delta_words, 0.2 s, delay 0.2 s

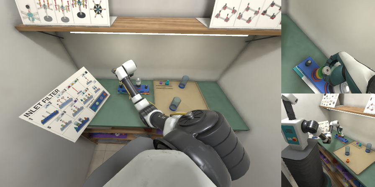R -102 539 585, -1 100 -1, -22 1 98, 22, tips 14 28 124, 24 66 125, 6 64 125, -10 42 56, -22 41 51. Base. Head -38 50. Camera 669, 1 77 63, 100 -1 0

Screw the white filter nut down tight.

R left 1 cw 55 tipright 1 close 15t503513497i499495498m501494498r500500500l501499501 B500500500
